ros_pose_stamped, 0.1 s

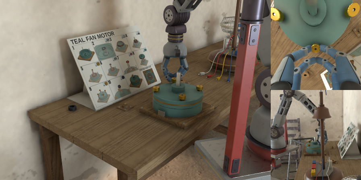R 755 158 107, 1 0 -100, 22 97 0, 17, tips 18 -17 146, 18 16 146, -18 5 142, -18 -5 142. Base. Camera -348 608 530, 90 -23 -38, -25 -97 0
pose: {position: {x: 0.7545, y: 0.1579, z: 0.1074}, orientation: {x: 0.113, y: 0.994, z: 0.002, w: 0.003}}
gripper: {position: 0.0168}
thumb: {thumb_x: 0.0180, thumb_y: -0.0167, thumb_z: 0.1463}
index: {index_x: 0.0184, index_y: 0.0160, index_z: 0.1461}
middle: {middle_x: -0.0184, middle_y: 0.0051, middle_z: 0.1418}
ring: {ring_x: -0.0184, ring_y: -0.0052, ring_z: 0.1419}
base: {forward: 0.0000, left: 0.0000, turn_left: 0.000}

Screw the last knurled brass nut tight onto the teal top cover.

pose: {position: {x: 0.7495, y: 0.1505, z: 0.1084}, orientation: {x: 0.370, y: 0.929, z: 0.001, w: 0.003}}
gripper: {position: 0.0022}
thumb: {thumb_x: 0.0183, thumb_y: 0.0074, thumb_z: 0.1352}
index: {index_x: 0.0184, index_y: -0.0156, index_z: 0.1293}
middle: {middle_x: -0.0184, middle_y: -0.0129, middle_z: 0.1318}
ring: {ring_x: -0.0184, ring_y: 0.0128, ring_z: 0.1318}
